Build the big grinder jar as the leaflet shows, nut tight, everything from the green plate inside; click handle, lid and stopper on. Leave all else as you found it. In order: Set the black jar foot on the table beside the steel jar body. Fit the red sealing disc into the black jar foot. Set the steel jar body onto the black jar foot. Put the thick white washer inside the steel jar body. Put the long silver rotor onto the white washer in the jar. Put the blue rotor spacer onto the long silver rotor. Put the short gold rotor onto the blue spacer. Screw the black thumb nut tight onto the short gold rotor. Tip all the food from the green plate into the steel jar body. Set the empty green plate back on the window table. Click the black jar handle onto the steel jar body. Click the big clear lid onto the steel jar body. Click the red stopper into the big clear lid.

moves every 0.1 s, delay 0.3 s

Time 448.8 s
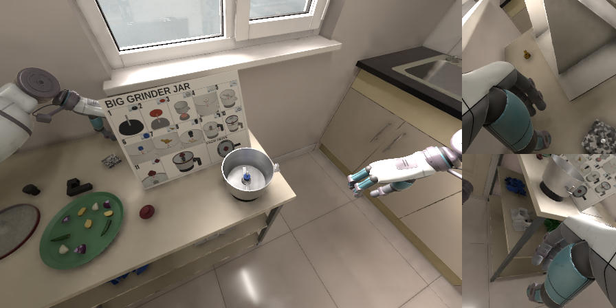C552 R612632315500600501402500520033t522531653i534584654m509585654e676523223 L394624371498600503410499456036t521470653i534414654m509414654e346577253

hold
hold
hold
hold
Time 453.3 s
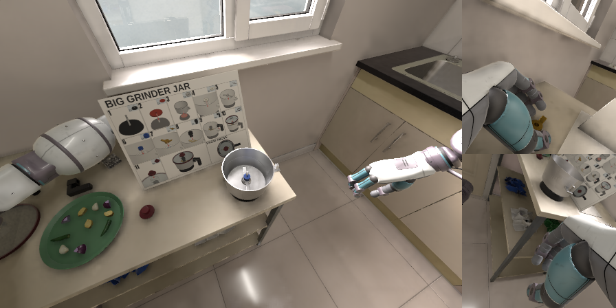C552 R612632315500600500402500520033t522531653i534584654m509585654e676523223 L458631400580559497481520404036t521470653i534414654m509414654e364592274

L500505500
L500499500
hold
hold
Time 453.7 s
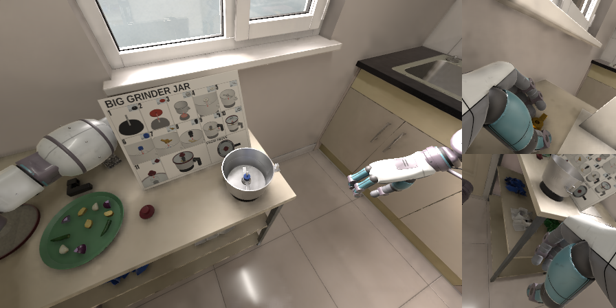C552 R612631315500600500402500520033t522531653i534584654m509585654e676523223 L458632400581559497481520404035t523469653i534414654m509414654e365593274

hold
L500500500
hold
Lt500498500i500502500m500502500
Lt500495500i500505500m500505500
hold
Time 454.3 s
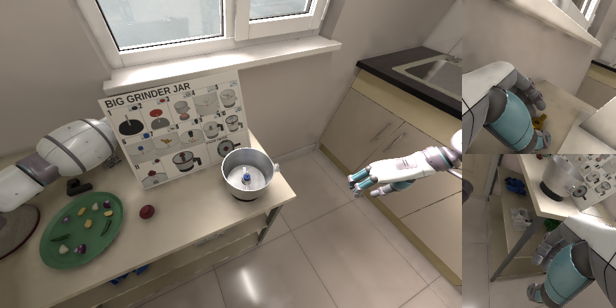C552 R612631315500600500402500520033t522531653i534584654m509585654e676523223 L458632400580559497481520404035t522470653i534414654m509414654e365593274

Lt500496500i500505500m500505500
Lt500496500i500505500m500505500
hold
Lt499500500i500501500m500501500
Lt500496499i500502499m500502499
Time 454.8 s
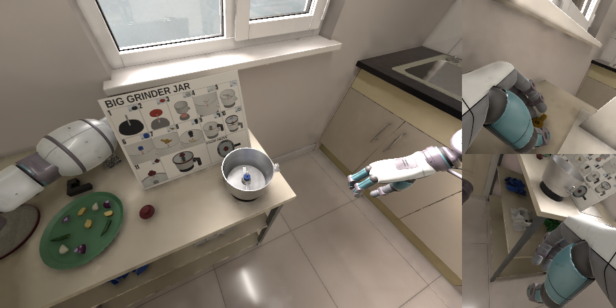C552 R612631315500600500402500520033t522531653i534584654m509585654e676523223 L458632400580559497481520404023t522464653i534421655m509420654e365593274

Lt500499500i500501500m500501500
Lt500499500
Lt500496499i500502500m500502499
hold
L500501500m500503499
hold
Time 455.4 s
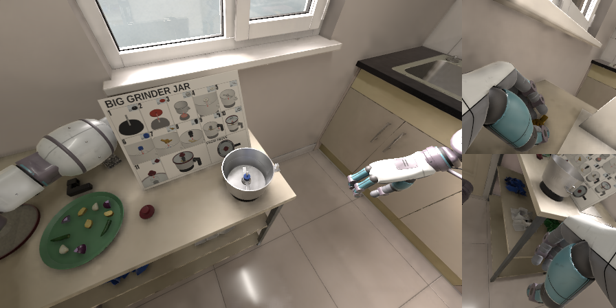C552 R612631315500600500402500520033t522531653i534584654m509585654e676523223 L458632400580559497481520404019t521462653i534423654m509423654e365593274

hold
L500501499
hold
hold
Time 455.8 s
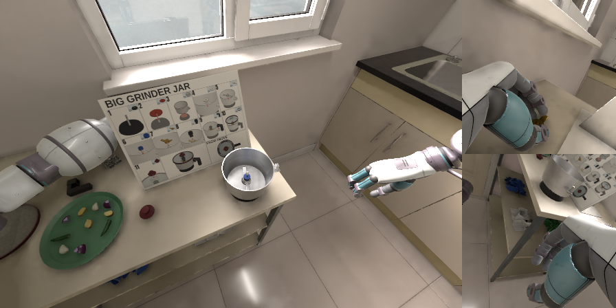C552 R612632315500600500402500520033t522531653i534584654m509585654e676523223 L458632400580559497481520404016t522460652i534425654m509423654e365593274

L494501498
L487500495500501501500
L480500493500501502500
L476500491500500502500
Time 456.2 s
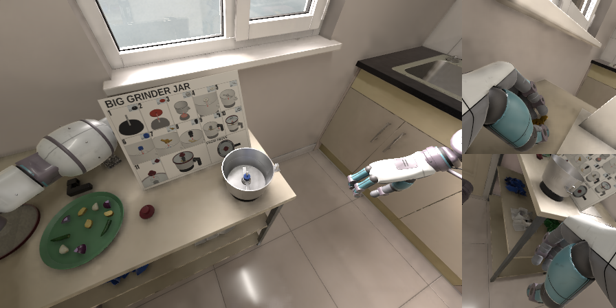C552 R612632315500600500402500520033t522531653i534584654m509585654e676523223 L458632400580559497481520404016t522460652i534425654m509423654e364593273

L473500489500500502500
L472499488500501503500e486491486
L472499488500502503500e487490487
L471499488500502502500e488492486
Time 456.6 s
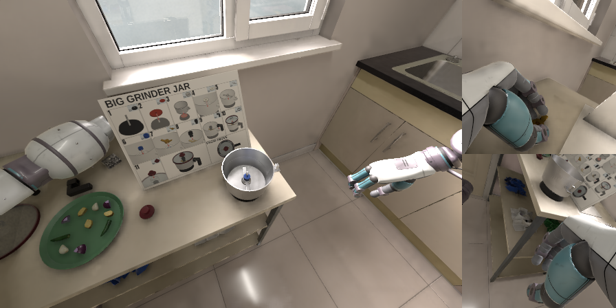C552 R612632315500600500402499520033t522531653i534584654m509585654e676523223 L449632396579561497480520404016t522460652i534425654m509423654e360592267

L471500488500502502500
L472500487500502503500
L472499488500502503500
L472499488500503503500
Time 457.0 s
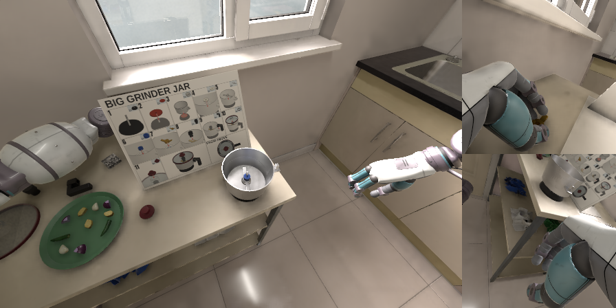C552 R612631315500600500402499520033t522531653i534584654m509585654e676523223 L436632390576565495478519404016t522460652i534425654m509423654e354588261

L472500487500504504500
L472500487501505504500e492490492
L472500488501506504500
L472499489500506505500
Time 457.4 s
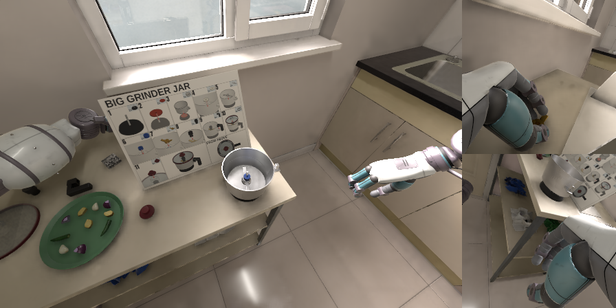C552 R612631315500600500402499520033t522531653i534584654m509585654e676523223 L424632385573568493473519405016t522460652i534425654m509423654e350585255

L473500489501507506500
L472499490501508507500
L472499490502509509500
L472499491503510510500i500501500
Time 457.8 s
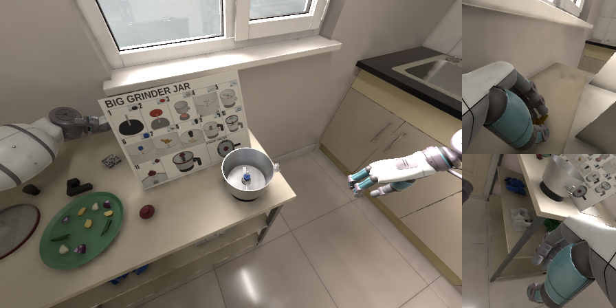C552 R612631315500600500402500520033t522531653i534584654m509585654e676523223 L412632379567573488464518408016t522460652i534425654m509423654e348582253

L474500491503512511500e498488504
L477500492504512512500
L481500494504511512500t500497500m499503499
L487501495504510510500
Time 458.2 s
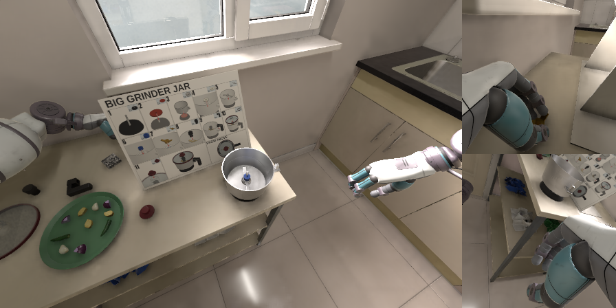C552 R612631315500600500402500520033t522531653i534584654m509585654e676523223 L399632374555582483450516415015t522460652i534426654m509423654e346578253

L492501497504508508500m500504499
L496502498503506507500t499498499m500503499
Lt498499500
L500503500500501501500t498500500i500499500m500502500
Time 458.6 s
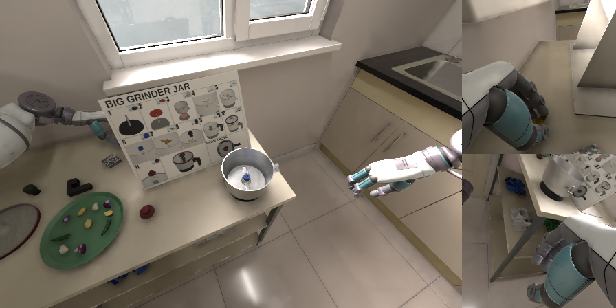C552 R612632315500600500402500520033t522531653i534584654m509585654e676523223 L391632372538591481435512425015t522460653i534426654m509423654e346575254

Lt498500500
hold
Lt499500500m500501500
hold
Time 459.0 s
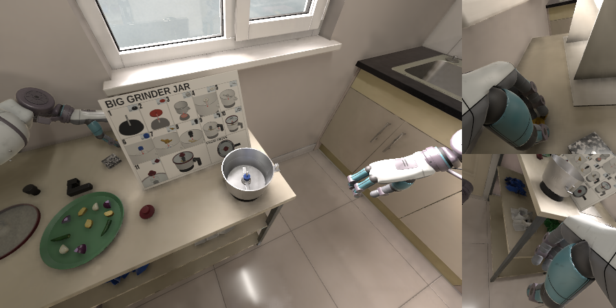C552 R612632315500600500402500520033t522531653i534584654m509585654e676523223 L390632371533593482431510428015t522460653i534426654m509423655e346574254

L501502500t500501500m500499500
L501501500
L500499500t500501500i500498500m500499500
L500494499500499501500t500502500i500498500m500499500
L499489498500497502500t500503500i500496500m500497500
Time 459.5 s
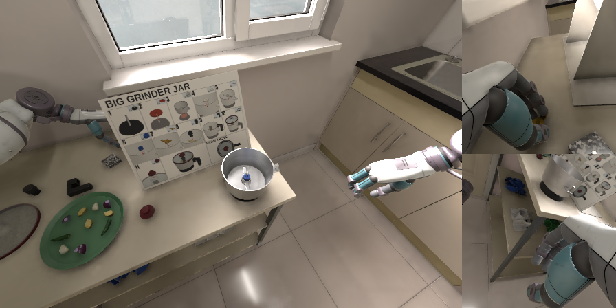C552 R612632315500600500402500520033t522531653i534584654m509585654e676523223 L390632371533593482431510428017t522461653i534426654m509422655e346574254

L498487495500493504500t500507500i500492501m500493500
L496489493501491506500t500508500i500490501m500492500
L497494495501494504500
Lt499504500i500496500
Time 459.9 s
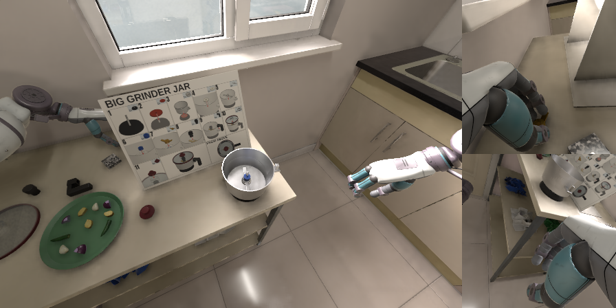C552 R612632315500600500402500520033t522531653i534584654m509585654e676523223 L389629370531593482433508426022t522463653i534423654m509420655e344571251

Li500498500
L500501500
hold
R500498500 L500500499
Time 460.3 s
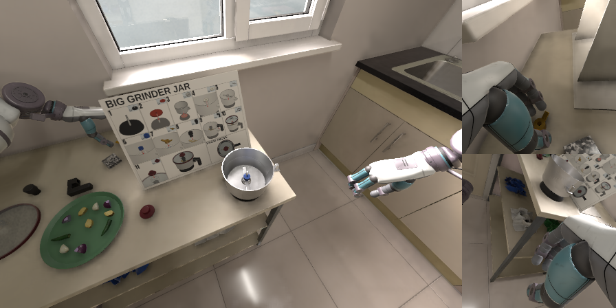C552 R612632315500600501402500520033t522531653i534584654m509585654e676523223 L388627369528595485439506421037t522471653i534414655m509413655e342569248

R500495500e500496500 L500501500e501495502
R500492500e500492499 Le501492502
R500490501e500491499 Le502492501
R500488500e500490499 L500503499e503493501
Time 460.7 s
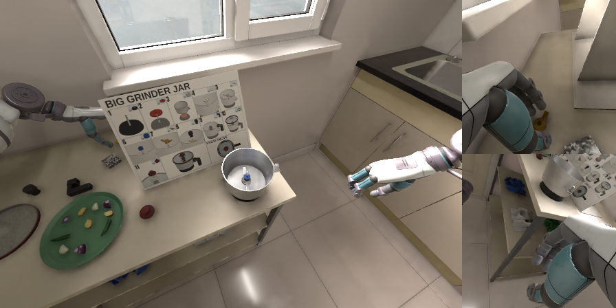C552 R612631315500600500402500520033t522531653i534584654m509585654e676523223 L388627369528595485438506421038t521471653i534413655m509413655e342569248

R500485500e501487498 Le503490501
R500483500e501486498 Le504489502
R500481500501500500500e501485498 Le505488502
R500480500e501484497 L500502500e506487502
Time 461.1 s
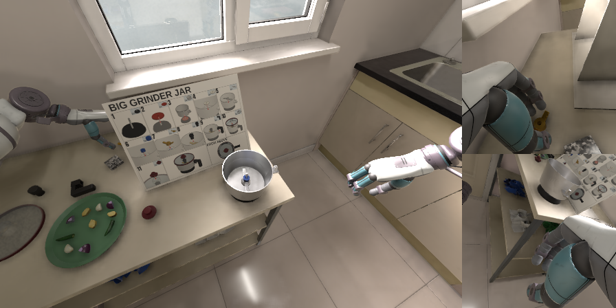C552 R612631317500600501402500520033t522531653i534584654m509585654e676523224 L388633370528595485438506421038t521471653i534413655m509413655e343570250

R500480500e501484498 Le506486503
R500479500e501484498 L500502499499500501500e507486503
R500478501e501485497 Le508486502
R500478500e501486497 Le509486502
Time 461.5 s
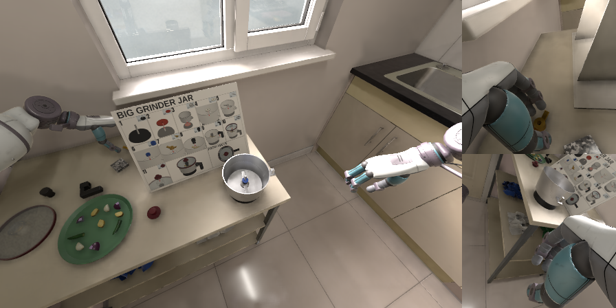C552 R611633320500600502402499520033t522531653i534584654m509585654e676526226 L388643374528595485438506421038t521471653i534413655m509413655e345574254

R500480499e501487497 Le509486502
R500480500e501488497 Le510487502
R500482500e501490497 Le510488502
R501484500e501492496 L501500500e510489502
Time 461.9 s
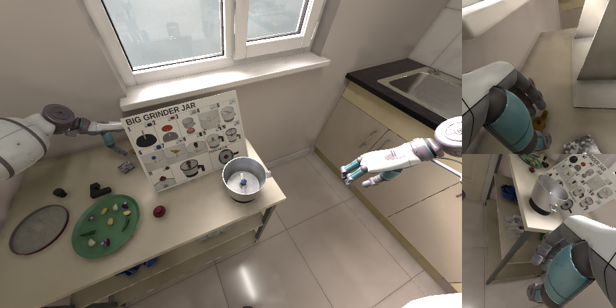C552 R611634326500600502402499520033t522531653i534584654m509585654e677531231 L387654379528595484438505421038t521471653i534413655m509413655e348579261

R500488499e501495497 L501500500e509491502
R500490499e501496498 Le508492501
R500493500e500497498 L500499500e507494501
R500495500499500500500 L500497501501500500500e505495500
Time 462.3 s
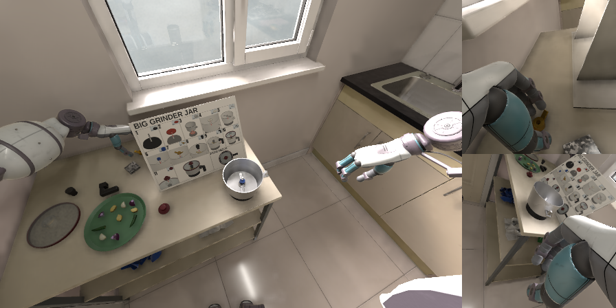C552 R611636333500600502402499520033t522531653i534584654m509585654e677537236 L387664386528595484438505421038t521471653i534413655m509413655e352585269

R500499499
L499499500
hold
hold
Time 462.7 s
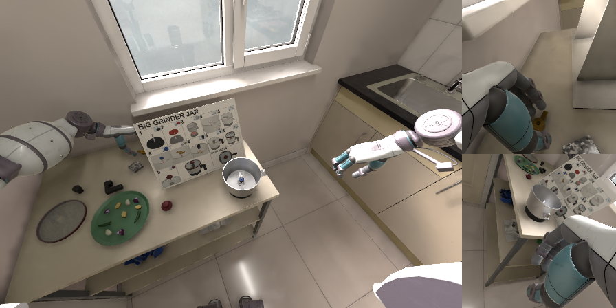C552 R610638337499600501402499520033t522531653i534584654m509585654e676542240 L387668391528595485438505421038t521471653i534413655m509413655e354587274

hold
hold
R500500500 L501499501501494504500t500499500i500501500m500501500
L502499502502488507500
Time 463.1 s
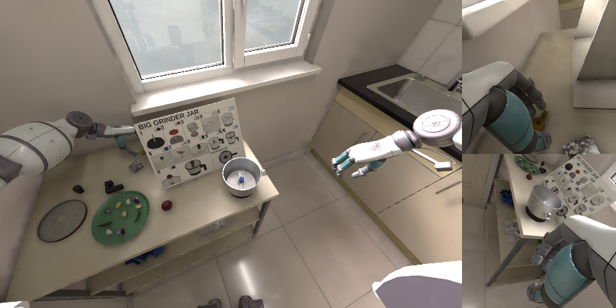C552 R610638337500600500402500520033t522531653i534584654m509585654e676541240 L387668390528595485438505421038t521471653i534413655m509413655e354587274

L502498501503486508500
L503498501503485509500
R500499500 L503498501503484510500
L503499501503484510500
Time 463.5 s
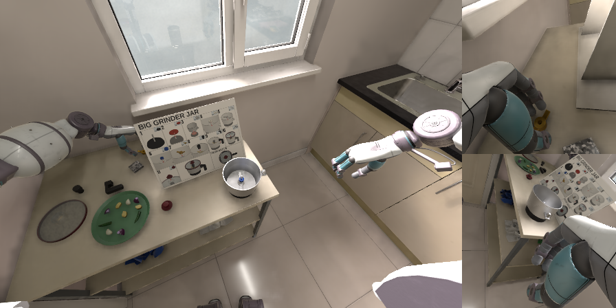C552 R610639337500600500402499520033t522531653i534584654m509585654e676541240 L387668391523597489448503415037t521471653i534414655m509414655e350584269

L503500501504484509500
L504501501504485509500
L503504502503487508500
L502508503502490506500
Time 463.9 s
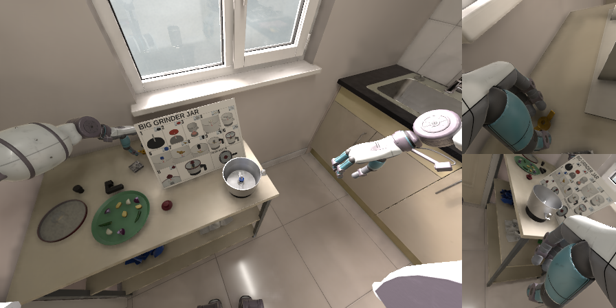C552 R610639337500600500402499520033t522531653i534584654m509585654e676541240 L387668392510599497469500405036t521471653i534414655m509414655e346577266

L501513502e504504504
L500514501
L500508501
hold
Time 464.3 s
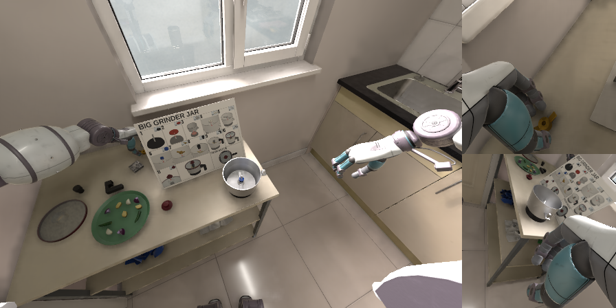C552 R610639337500600501402499520033t522531653i534584654m509585654e676541240 L388671393500600501486501401036t521471653i534414655m509414655e347578266

hold
hold
L500499500t501499500i500502500m500503500
Lt500496500i500506500m500506500
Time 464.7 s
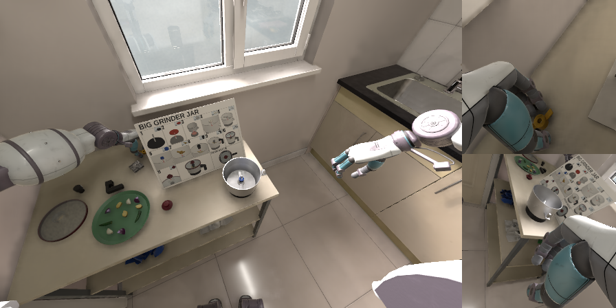C552 R610639337500600501402499520033t522531653i534584654m509585654e676542240 L388674394500600501486501401036t521470653i534414655m509414655e347579267

L501499500t500492500i500509500m500509500
Lt500490500i500510500m500510500
L500499500t500490500i500506500m500506500
Lt500497500i500505499m500505499
Li499502499m500503498
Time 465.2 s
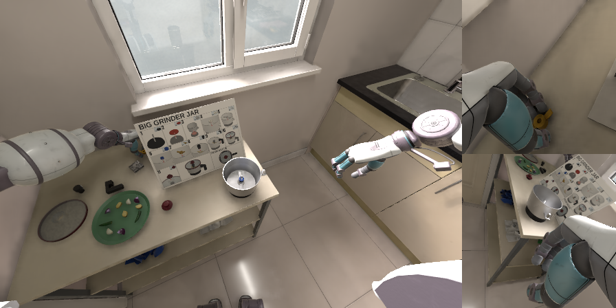C552 R610639337500600501402499520033t522531653i534584654m509585654e676542240 L388674393500600501486501401023t521465653i534421655m509421655e347579267

Lt501493497i499505498m499506497
Lt502485495i499506498m499507497
Lt502484495i499506498m499507497
Li499507498m500508497
